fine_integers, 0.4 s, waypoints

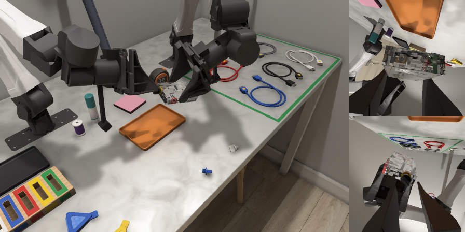R 318 -87 154, 25 93 -26, -93 16 -33, 36. L 350 -24 129, -38 -81 -44, 92 -30 -25, 60. Camera 738 -427 513, -54 54 -64, 72 69 -2
31757,-8712,15447,-13911,12827,6687,3582,34972,-2441,12894,17846,15268,-13328,5960

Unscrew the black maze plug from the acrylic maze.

31643,-8836,14979,-7405,19242,12568,3582,34977,-2447,12903,17847,15257,-13328,4943
